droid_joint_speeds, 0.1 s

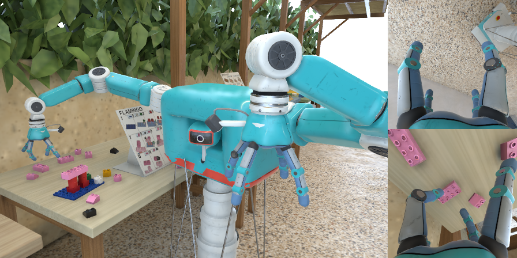R joints 89 90 -108 74 114 -68 -31, 452 -610 70, 0 0 -100, 90 43 0, 48, tips 0 -31 123, 95 0 110, 0 31 123, -96 0 109. L joints 66 87 -29 103 -76 116 -53, 403 431 274, 0 0 -100, 0 -100 0, 126, tips 0 73 123, 73 0 123, 0 -73 123, -73 0 123. Torso joints 321. Base. Camera 811 675 482, -68 -69 -24, -71 70 1

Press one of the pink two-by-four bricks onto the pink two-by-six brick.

[-0.17, -0.14, 0.02, -0.38, 0.22, 0.00, 0.04, 0.62, 0.000, 0.000, 0.000, 0.000, 0.000, 0.000, 0.000, 0.000, 0.000, 0.000, 0.000, 0.000, 0.00, 0.00, 0.00, -0.01, -0.01, 0.00, -0.01, 0.00, 0.000, 0.000, 0.000, 0.000, 0.000, 0.000, 0.000, 0.000, 0.000, 0.000, 0.000, 0.000, 0.000, 0.000, 0.000, 0.00]
